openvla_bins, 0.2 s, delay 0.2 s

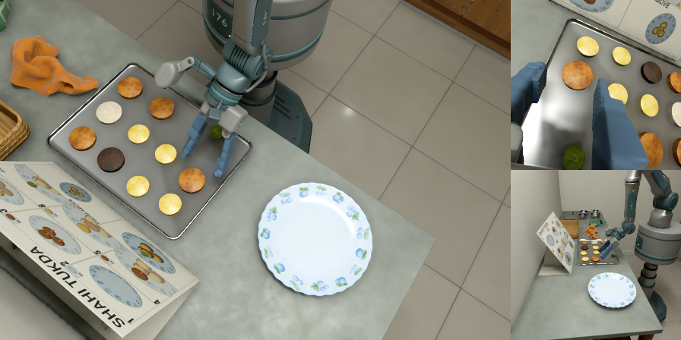R -141 -36 952, -51 75 42, -80 -59 8, 67. Camera 1745, 8 -40 -91

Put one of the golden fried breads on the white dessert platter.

126 129 127 128 128 128 191
